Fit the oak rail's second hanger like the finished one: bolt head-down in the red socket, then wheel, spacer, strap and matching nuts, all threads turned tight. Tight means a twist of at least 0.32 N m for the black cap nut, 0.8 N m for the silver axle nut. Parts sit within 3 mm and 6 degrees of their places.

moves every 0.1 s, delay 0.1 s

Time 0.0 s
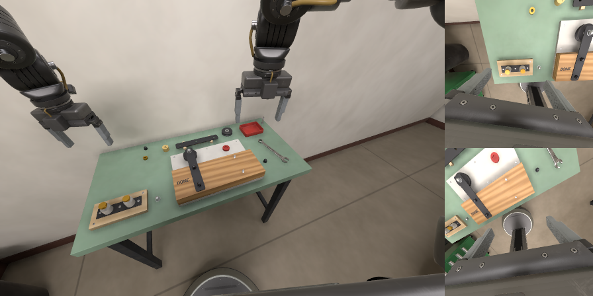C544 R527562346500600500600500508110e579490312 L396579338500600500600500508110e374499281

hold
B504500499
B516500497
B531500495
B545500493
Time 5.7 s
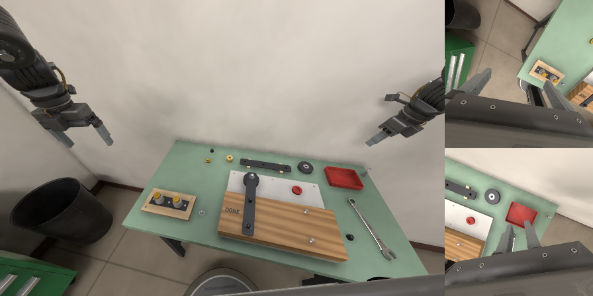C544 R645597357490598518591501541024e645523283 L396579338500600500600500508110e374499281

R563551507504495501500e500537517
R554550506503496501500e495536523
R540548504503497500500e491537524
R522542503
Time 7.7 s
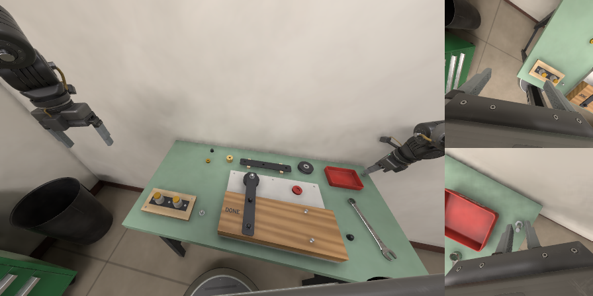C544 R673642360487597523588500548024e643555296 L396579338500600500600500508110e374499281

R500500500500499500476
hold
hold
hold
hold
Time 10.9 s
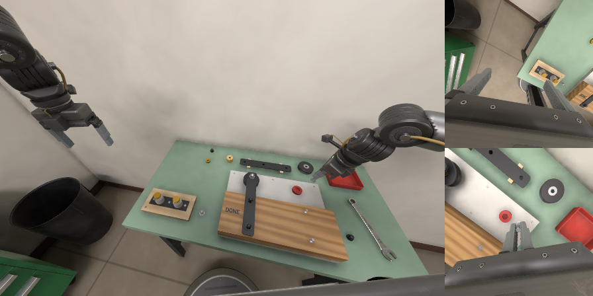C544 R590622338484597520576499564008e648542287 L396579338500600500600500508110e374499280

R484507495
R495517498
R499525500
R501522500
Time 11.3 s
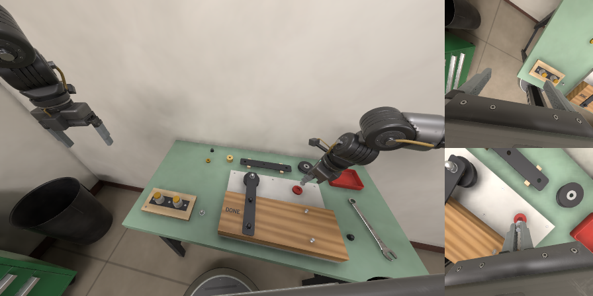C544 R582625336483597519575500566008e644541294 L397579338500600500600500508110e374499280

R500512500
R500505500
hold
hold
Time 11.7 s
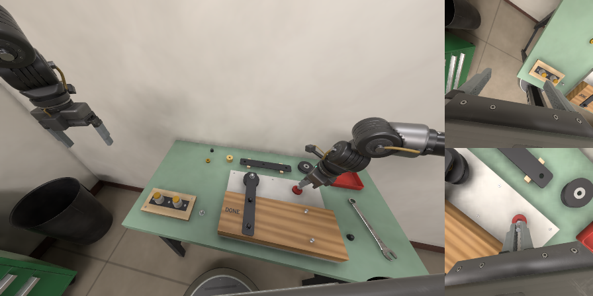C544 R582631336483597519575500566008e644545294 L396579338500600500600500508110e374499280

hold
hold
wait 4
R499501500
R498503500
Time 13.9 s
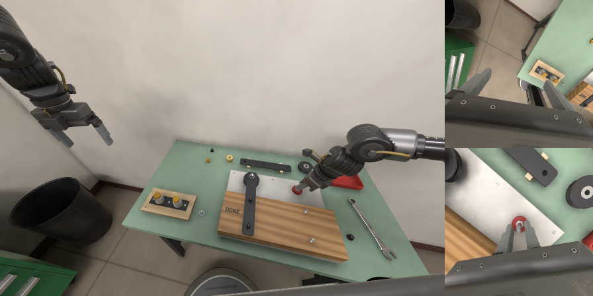C544 R581636336483597519575500566023e643548296 L396579338500600500600500508110e374499280

R500495499
R500488499
R500481500500501500540
R500478501500500500540e500486498
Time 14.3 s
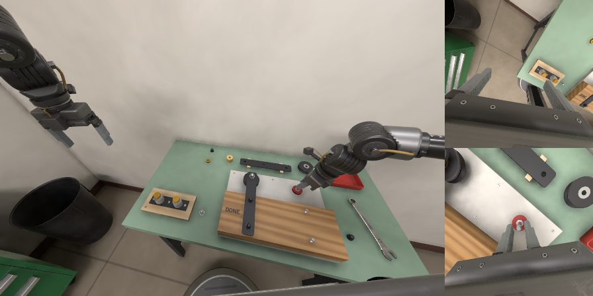C544 R581633336483597519575500566023e643547295 L396579338500600500600500508110e374499280

R505481508499500499540
R514490519496501497540
R524498532494501495537
R531501543493501494500
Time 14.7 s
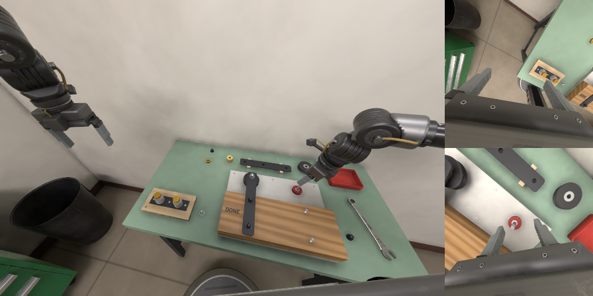C544 R585627341486598516576500565069e643542296 L396579338500600500600500508110e374499281

R535501549492502493500
R537500550492502493500e472492531
R533499544493501493500e469492531
R526500534495501494500e471494527
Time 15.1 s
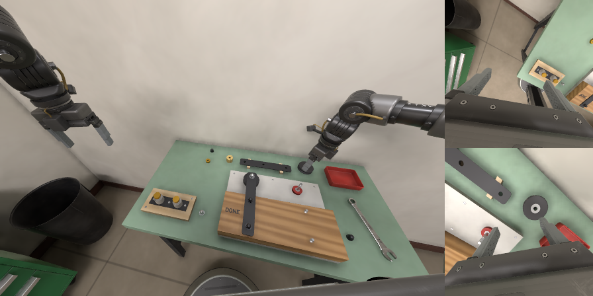C544 R598628359494600506577501564084e634540306 L396579338500600500600500508110e374499280

R516506521497501496500e478500520
R508516510e488508512
R503519502500500499500e495511506
R501515500500500499500e498508503
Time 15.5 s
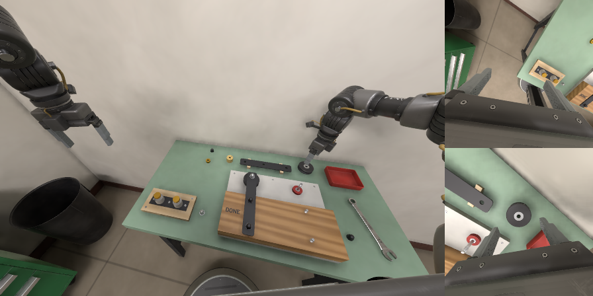C544 R605632369499600500578501563084e625540315 L397579338500600500600500508110e374499280

R500508500e500506501
Re501504500
hold
hold
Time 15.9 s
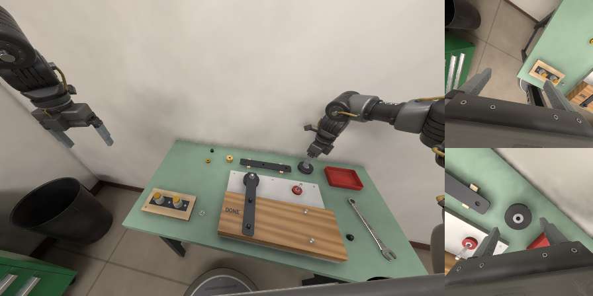C544 R605635369500600500578500563084e625543316 L396579338500600500600500508110e374499281

hold
R499508500
R498518500
R498528500
R499531500500501500500
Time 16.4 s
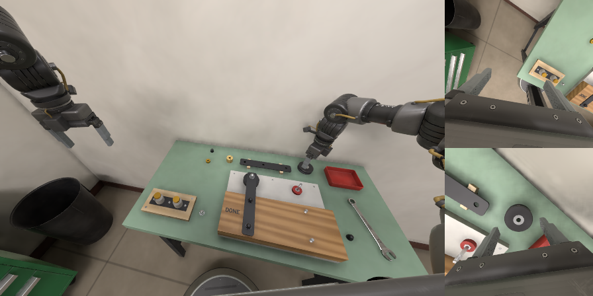C544 R605638369500600500578500563084e624545316 L396579338500600500600500508110e374499281

R500524500
R501514500
R500505500
hold
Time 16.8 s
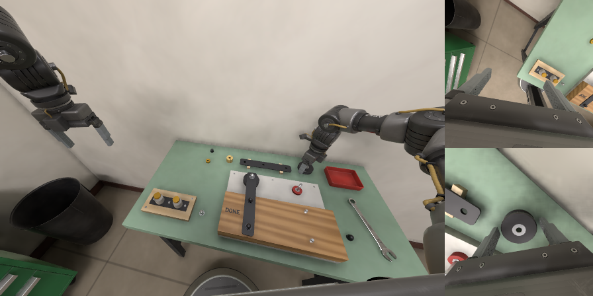C544 R605648369500600500578500562084e623551317 L396579338500600500600500508110e374499280

hold
R500500499500500500480
hold
R501500500
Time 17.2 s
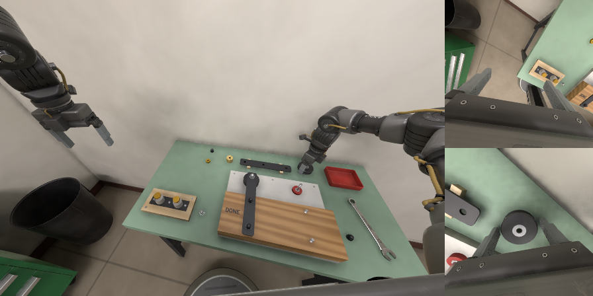C544 R605649369500600500578500562083e623551318 L396579338500600500600500508110e374499281

hold
hold
hold
R499493499e501494499
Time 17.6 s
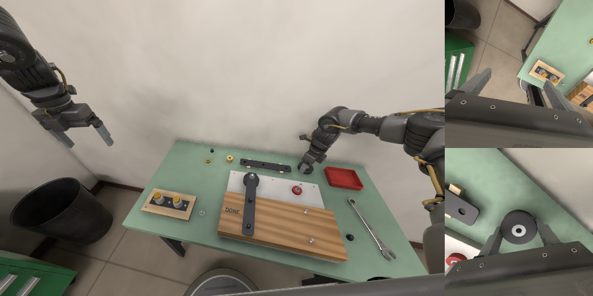C544 R605649369500600500578500562068e623551318 L396579338500600500600500508110e374499281

R498485497e504488497
R491470487e510480491
R482458475e517475484
R473454462e518474481
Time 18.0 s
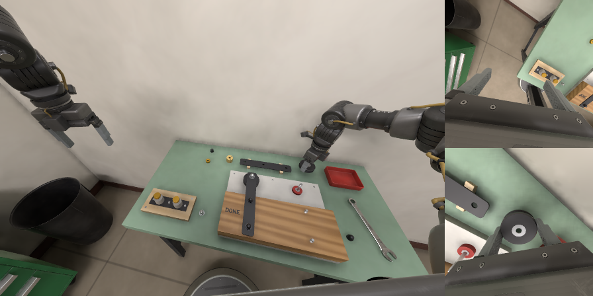C544 R602640365500600500578500562068e625547315 L396579338500600500600500508110e374499280

R468457454e514472482
R465469451e508475487
R466483451e504484492
R471494458e501493497
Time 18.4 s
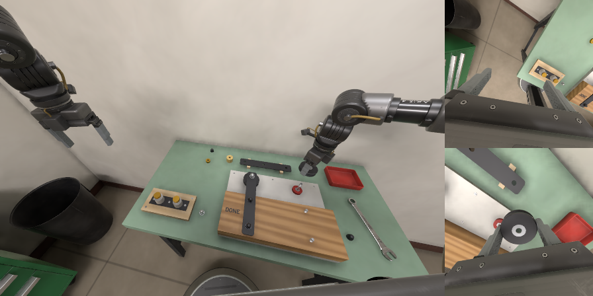C544 R589625347500600501578499562068e631535309 L396579338500600500600500508110e374499281

R478499469e500497500
R488500482
R495500492
R498501498
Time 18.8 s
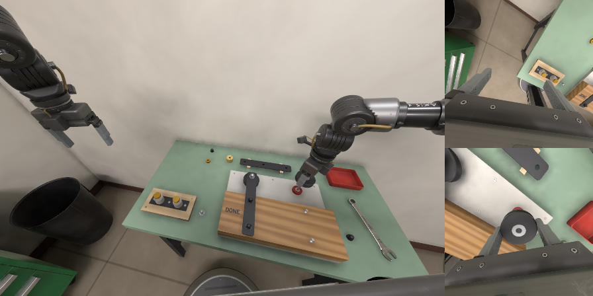C544 R582624336500600500578500562068e631533308 L396579338500600500600500508110e374499281

R499503500
R500505500
R500506500
R500504500
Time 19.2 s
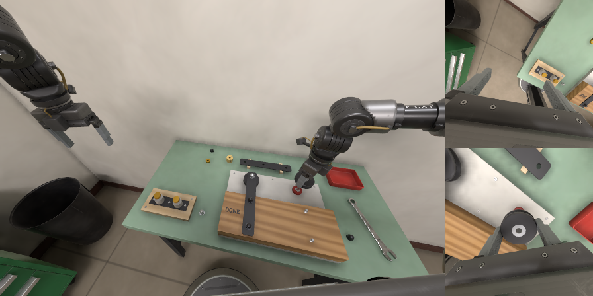C544 R581625336500600500578500562068e631534308 L396579338500600500600500508110e374499280

hold
R500500499
hold
R500500500
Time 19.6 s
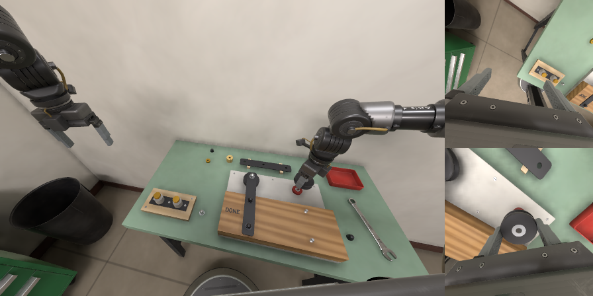C544 R581627335500600500578500562068e631535309 L396579338500600500600500508110e374499280

R500502501
R499506500
R499512500
R500517500
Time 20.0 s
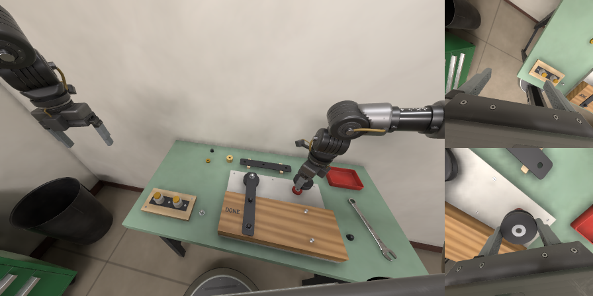C544 R581628336500600500578500562068e630536309 L396579338500600500600500508110e374499281

R500520500
R500520500
R500519500
R500516499
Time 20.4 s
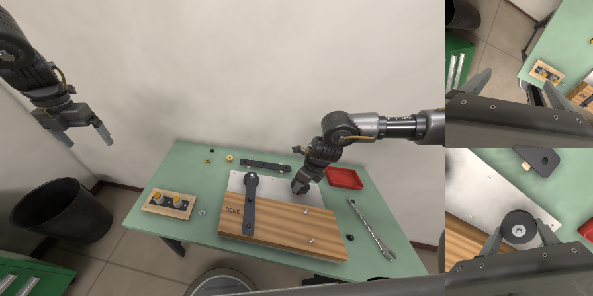C544 R581636336500600500578500562068e630541311 L396579338500600500600500508110e374499280

R500511499
R500506500
hold
hold
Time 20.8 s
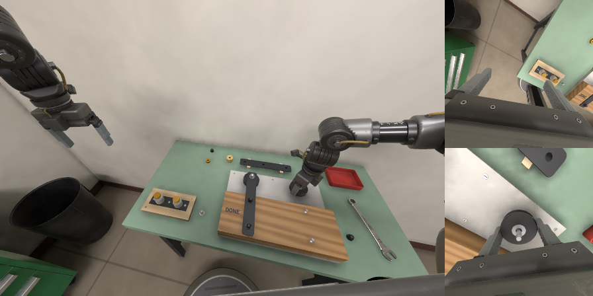C544 R581641336500600500578500562068e629544312 L396579338500600500600500508110e374499281

hold
R500501500500499500514
hold
R500501500500500500500
hold
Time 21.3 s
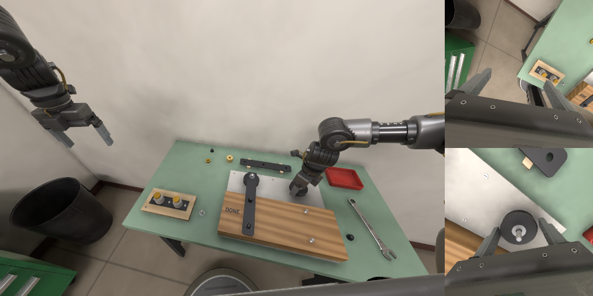C544 R581641336500600500578500563082e629544312 L396579338500600500600500508110e374499281

R500498499
R500492499
R499482500500500500460e500486498
R493468504501500501460e496478499
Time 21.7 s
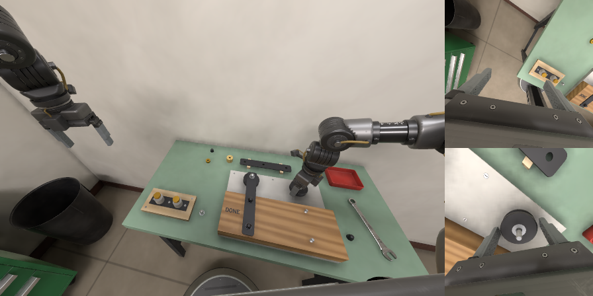C544 R581640336500600500578500563082e630544311 L396579338500600500600500508110e374499280

R483460508501499501460
R466468515502498502466
R450483522503497502500
R442494527503497502500
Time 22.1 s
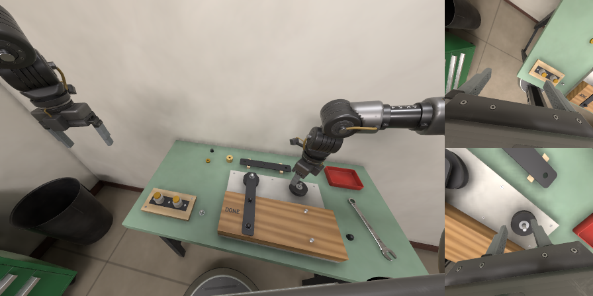C544 R574626339498600502577500564042e625535314 L396579338500600500600500508110e374499281

R440499528503497503500e452497530
R439500528503497504500e451498527
R440500527503497503500e450500524
R440499526504497503500e449504521
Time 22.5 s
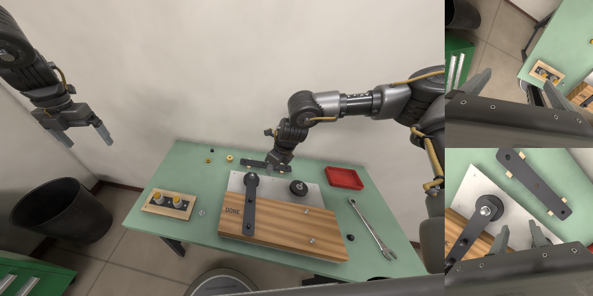C544 R552625349495600506575500567042e606533326 L396579338500600500600500508110e374499280

R440500527504497503500e450504517
R440500528504497504500e450505514
R440500528504497504500e448505511
R440500528504497504500e447505508
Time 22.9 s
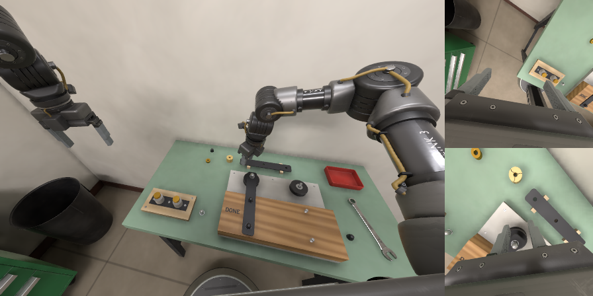C544 R524625362490599510571500570037e584535334 L396579338500600500600500508110e374499280

R440500528504497503500
R440499528504497503500
R441500527504497504500
R450506523503498503500
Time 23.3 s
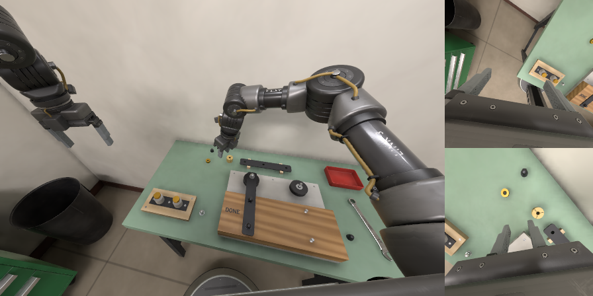C544 R498625373485598514568500573037e560538336 L396579338500600500600500508110e374499281

R462513518503498503500
R479523511
R493528506
R500523502
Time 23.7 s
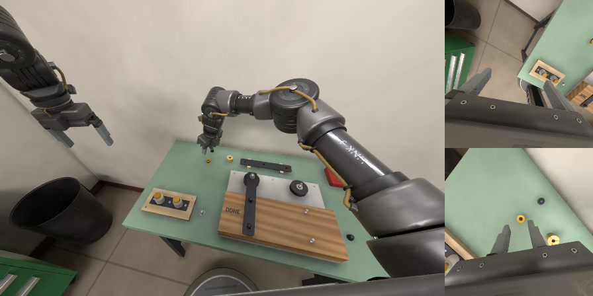C544 R481630380481597516566500575037e543545334 L397579338500600500600500508110e374499281

R501514501
hold
hold
hold
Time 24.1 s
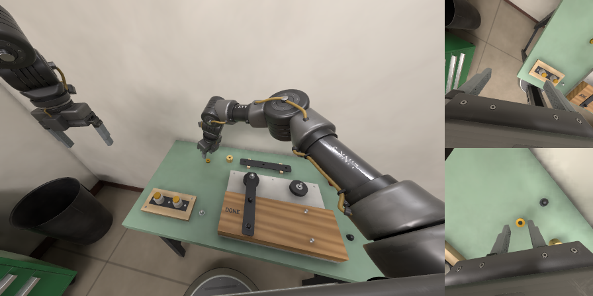C544 R481637381480597517566500575037e541550334 L396579338500600500600500508110e374499280

R501500500
hold
hold
R501507500
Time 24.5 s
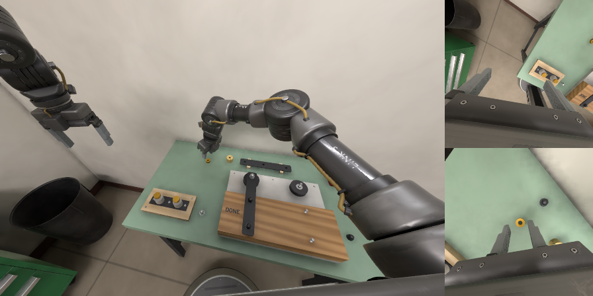C544 R481637381480597517566500575037e541550334 L396579338500600500600500508110e374499280

R502514500e499506501
R502522500
R501525500
R500521500
